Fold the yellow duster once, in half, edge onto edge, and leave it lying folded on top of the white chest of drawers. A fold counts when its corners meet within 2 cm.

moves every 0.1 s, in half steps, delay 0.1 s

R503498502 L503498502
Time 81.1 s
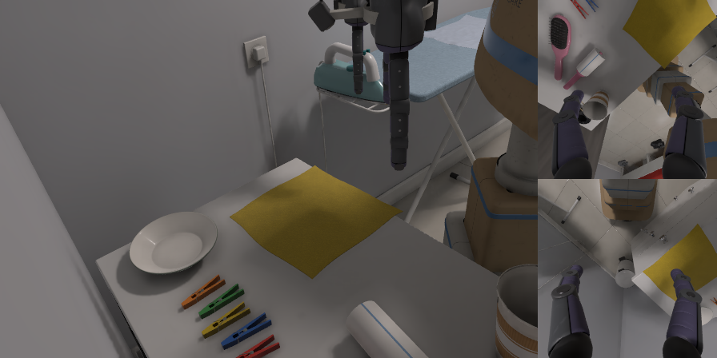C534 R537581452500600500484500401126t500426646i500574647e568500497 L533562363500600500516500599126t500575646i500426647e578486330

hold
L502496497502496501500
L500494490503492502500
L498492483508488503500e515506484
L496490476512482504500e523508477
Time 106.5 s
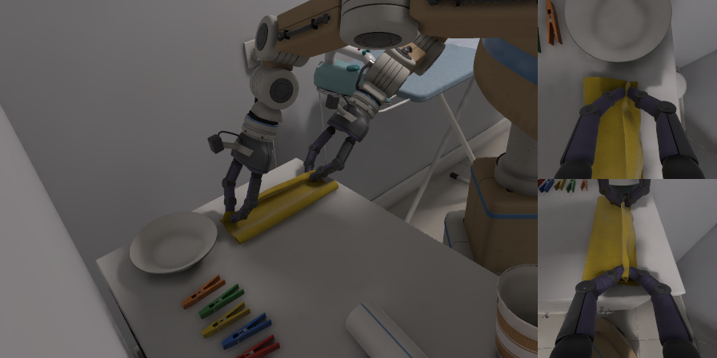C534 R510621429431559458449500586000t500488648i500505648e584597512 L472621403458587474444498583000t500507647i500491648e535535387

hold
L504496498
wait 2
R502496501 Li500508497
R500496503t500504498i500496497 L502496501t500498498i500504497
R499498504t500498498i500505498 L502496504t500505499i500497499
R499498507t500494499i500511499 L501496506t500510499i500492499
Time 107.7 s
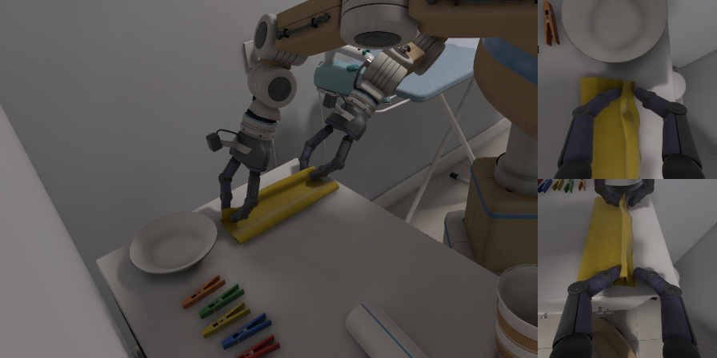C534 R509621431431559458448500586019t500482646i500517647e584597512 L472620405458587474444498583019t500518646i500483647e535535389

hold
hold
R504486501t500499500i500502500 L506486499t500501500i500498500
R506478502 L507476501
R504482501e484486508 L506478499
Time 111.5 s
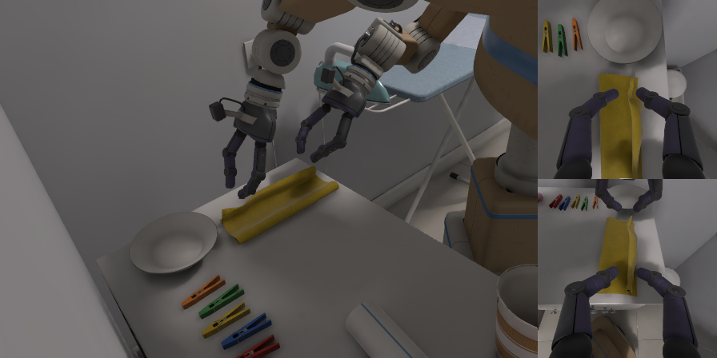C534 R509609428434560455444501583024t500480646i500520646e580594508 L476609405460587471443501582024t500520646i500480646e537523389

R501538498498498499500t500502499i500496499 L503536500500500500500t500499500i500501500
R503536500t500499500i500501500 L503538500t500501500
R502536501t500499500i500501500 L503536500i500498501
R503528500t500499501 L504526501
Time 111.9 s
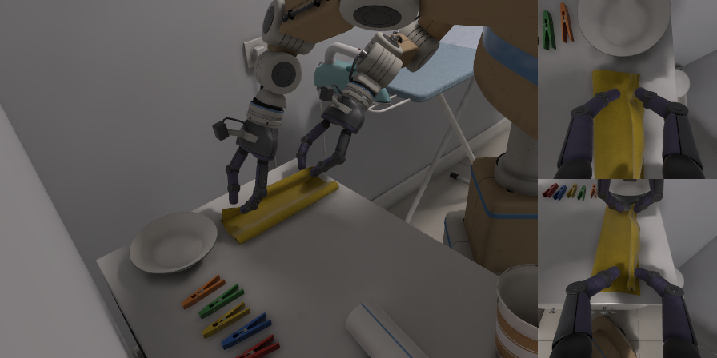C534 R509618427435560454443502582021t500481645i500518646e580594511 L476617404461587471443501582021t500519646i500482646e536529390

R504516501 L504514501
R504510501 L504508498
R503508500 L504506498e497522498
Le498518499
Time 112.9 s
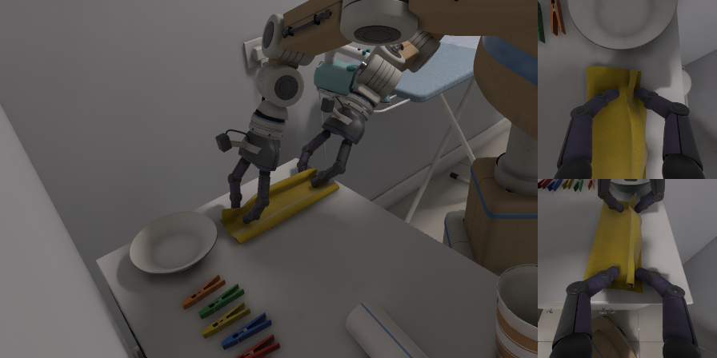C534 R509622427435560453443502582023t500480646i500519646e581595512 L476622405460587471443501582023t500520646i500481647e536534390

R505500497t500494500i500507501 L507500495t500507501i500493500
R507500495t500496500i500508501 L507500495t500507500
R507500495t500495500i500510501 L508500493t500509500i500495500
R507500495i500509501 L508500493t500509500
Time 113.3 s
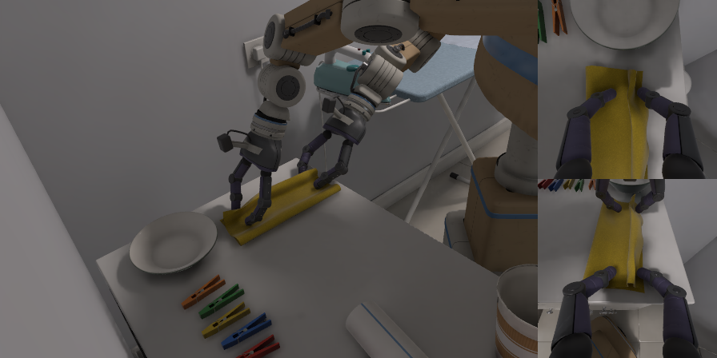C534 R509622427435560453443502582031t500475646i500523646e581595512 L477622404460587471443501582032t500524646i500475647e535534389

R505502497i500508500 L507498495t500508500i500497500
R504502498i500507500 Lt500506501
Lt500503501
Lt500499500i500504499
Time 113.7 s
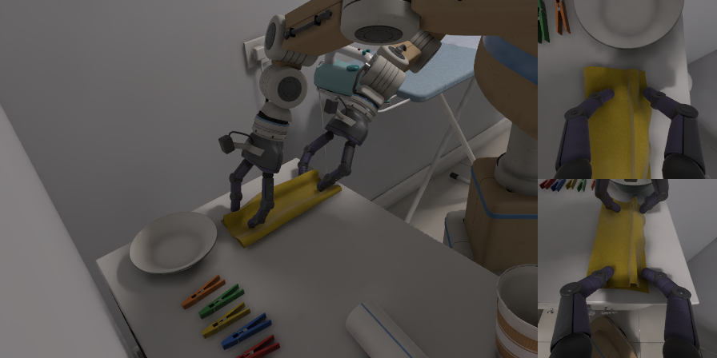C534 R510622425435560453443502582040t500472646i500528646e581595511 L478622403460587472443501582042t500532646i500473646e535533388

Lt500494499i500509498
Rt500497500i500507501 Lt500493499i500511498
R503500500i500508501 L505498497t500495499i500505499
R504500498t500494500i500511501 L508498493t500503500i500494501
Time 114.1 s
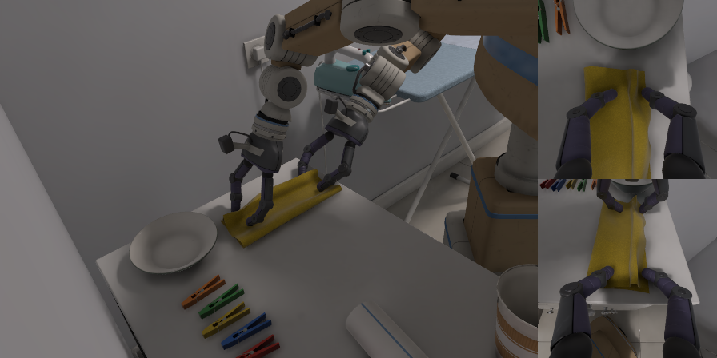C534 R510622425435560453443502582041t500471646i500529646e581595511 L478622403460587472443501582032t500528645i500479645e535533388

R507500495i500511501 L507498491t500507501i500487502
R507500495t500494500i500513501 L507498491t500505501
R507500495 L506498492t500508501i500489501
R505502497i500509500 L507498495t500507501i500492501
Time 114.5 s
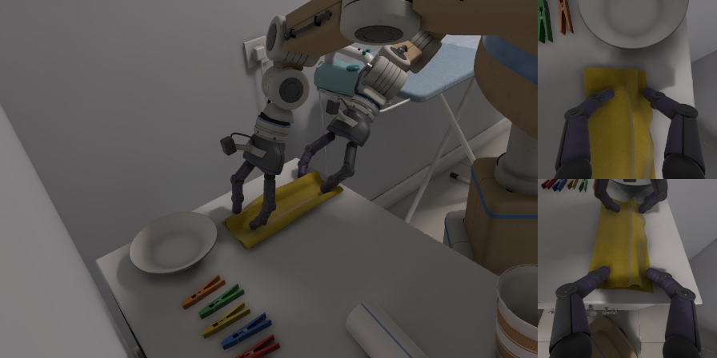C534 R511622424435560453443502582054t500465646i500537646e581595511 L479622401460587472443501582043t500531646i500472646e535533386

R504502498 L505498497t500507500i500493500
Li500495500
Rt500503499i500498500 Li500496500
Rt500507499i500490500 Li500500499
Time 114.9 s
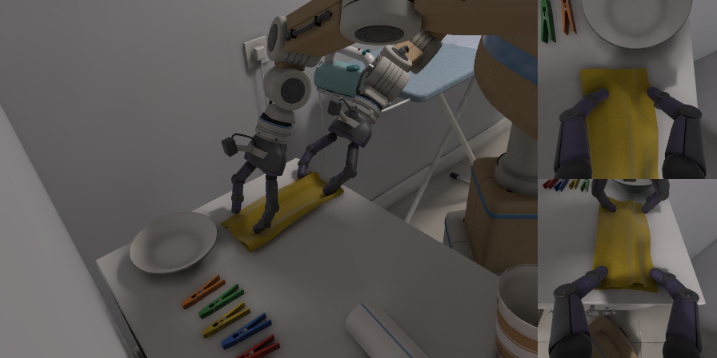C534 R511622424435560453443502582062t500463646i500541646e581595510 L479622401460587472443501582058t500538646i500464647e535532385

Rt500508499i500488499 Lt500495500i500507499
R505500497t500503500i500491500 Lt500491499i500513498
R508500493t500495500i500499500 Lt500490499i500514498
R507500495t500490501i500505501 Lt500492499
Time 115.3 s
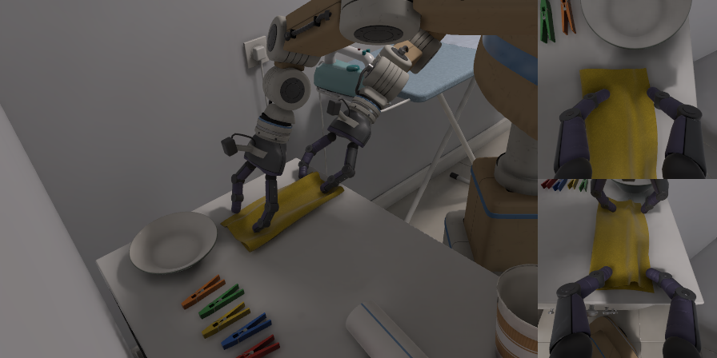C534 R511622424435560454443502582047t500470645i500534646e581595510 L479622401460587472443501582050t500535646i500469646e535532385

R505498497i500506501e494496501 L504496498t500495500i500505500
R506490499i500506501 L503486500t500506501i500489502
R503476502i500505500 L504470501t500508501i500487502
R506460505i500502500 L508454503
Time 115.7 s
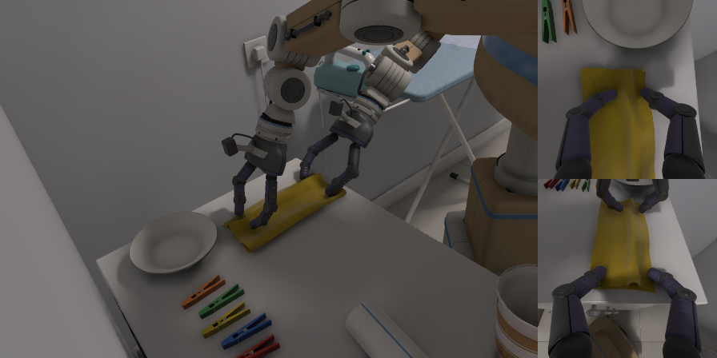C534 R512622423435560454443502582061t500461646i500539647e581595510 L479621401460587471443501582036t500529645i500476645e535532385

R511452506i500499500 L509446505
R508468503e485486503 L508462503
R503488502e468470515
R500496503e463462521
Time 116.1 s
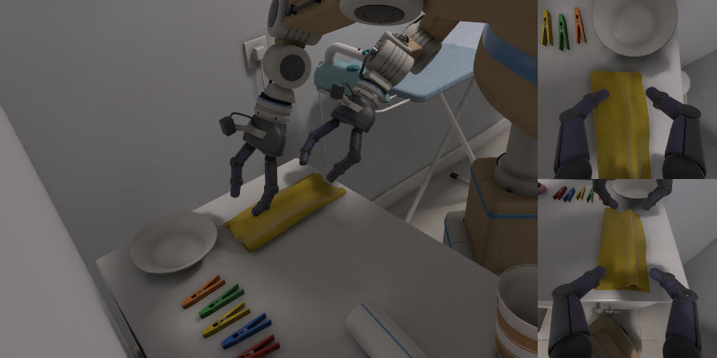C534 R513614424435560453443502582063t500460646i500540647e580594510 L480612401460587472443501582054t500536646i500465646e535526383

R502488504t500490500i500509500e474472513 L503488502t500510500i500490500
R510466510t500489500i500511500e494492501 L509460505t500515500i500485500
R515450520 L517438508i500486500
R517444524 L520428511t500507500e517446511
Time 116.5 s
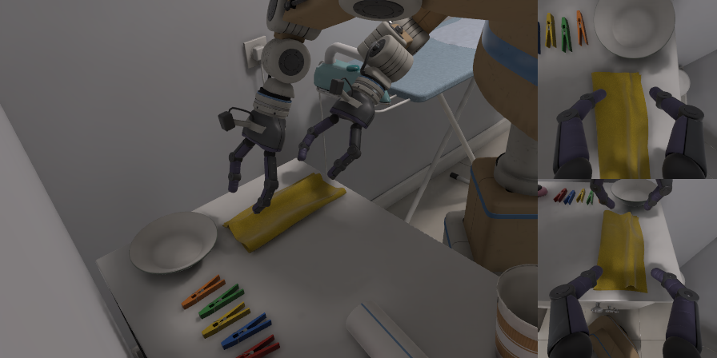C534 R513611425435560454443502582076t500453646i500546647e575589512 L480609402460587472443501582070t500544646i500458647e536524383

R515448527 L518436512e522444517
R513456526 L517444511e520454516
R511466521 L514456508
R508476516 L512468507
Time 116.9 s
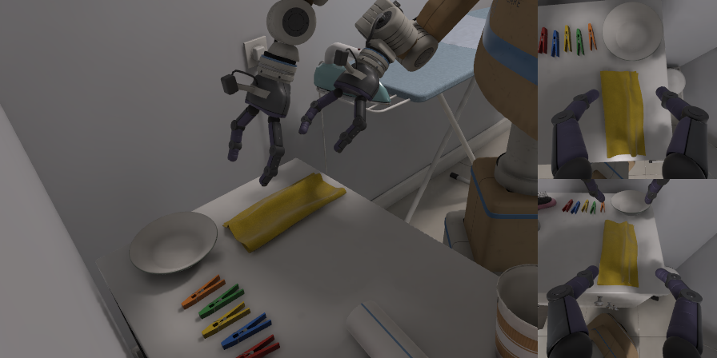C534 R516601430435560453443502582084t500449646i500550647e579593507 L484596404460587472443501582084t500551646i500450646e540512385

R506486512e511506470 L509480505
Re506504482 L506490502
R503496502
L503496500
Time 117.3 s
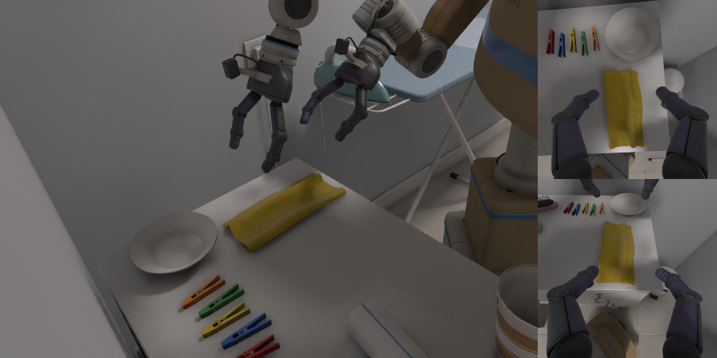C534 R517598433435560453443502582084t500449646i500550647e581595501 L485591405460587471443501582084t500551646i500450646e541509385

hold
hold
hold
hold
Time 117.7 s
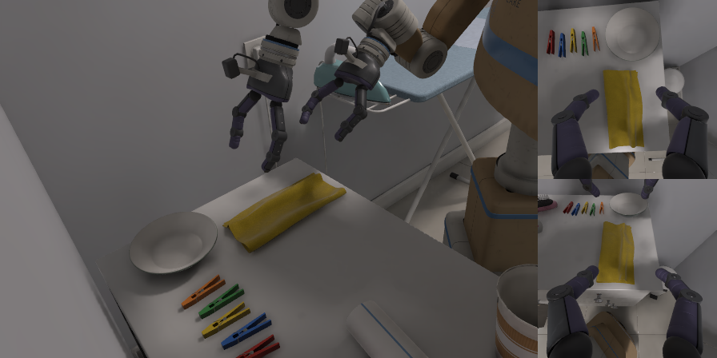C534 R517598433435560454443502582084t500449646i500550647e581595500 L485591405460587471443501582084t500551646i500450646e541509385

hold
hold
hold
hold
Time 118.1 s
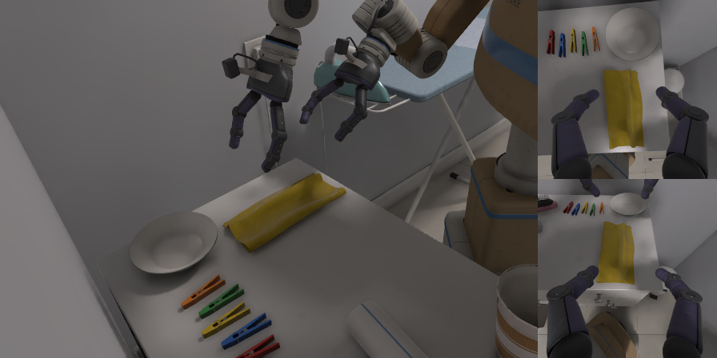C534 R517598433435560454443502582084t500449646i500550647e581595500 L485591405460587471443501582084t500551646i500450646e541509385

done
